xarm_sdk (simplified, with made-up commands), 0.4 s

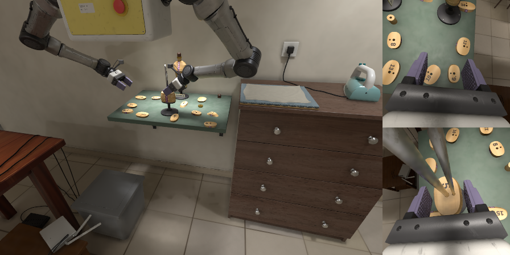R 348 -4 965, -1 81 -58, 100 1 0, 62. L 353 269 978, 0 -79 -61, -100 0 0, 66. Base. Camera -642 -407 1340, 83 23 -51, 25 -97 -3
right.set_servo_cartesian([348.0, -3.7, 964.5, -180.0, -54.2, 90.7])
right.set_gripper_position(563)
left.set_servo_cartesian([352.7, 268.8, 977.8, -180.0, -52.3, -89.7])
left.set_gripper_position(601)
base.move(0.0, 0.0, 0.0)

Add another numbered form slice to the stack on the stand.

right.set_servo_cartesian([352.2, -65.3, 984.4, -179.9, -54.6, 86.5])
left.set_servo_cartesian([311.8, 272.6, 924.8, -179.7, -53.6, -87.5])
left.set_gripper_position(573)
base.move(0.0, -0.2, 0.0)
